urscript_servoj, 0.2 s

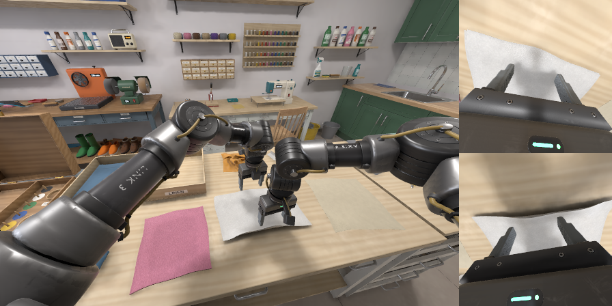R joints 102 8 -109 102 -71 7 155, 486 -59 935, 3 0 -100, -49 87 -2, 85. L joints 104 -8 -130 58 -59 32 10, 632 38 934, 2 0 -100, 49 -87 1, 83. Torso joints 734. Base. Camera 137 20 1447, 80 19 -57, 23 -97 0
servoj([1.7871, 0.1315, -1.8940, 1.7840, -1.2442, 0.1205, 2.6999]) # right
rq_move(58) # right
servoj([1.8135, -0.1454, -2.2663, 1.0113, -1.0370, 0.5545, 0.1741]) # left
rq_move(63) # left
set_torso([0.734])
set_base([0.000, 0.000, 0.0000])

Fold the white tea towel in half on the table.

servoj([1.7983, 0.0969, -1.9237, 1.7599, -1.2076, 0.1618, 2.8063]) # right
servoj([1.7703, -0.2234, -2.3192, 0.8219, -1.0618, 0.6612, -0.0138]) # left
set_base([0.000, 0.000, -0.0003])
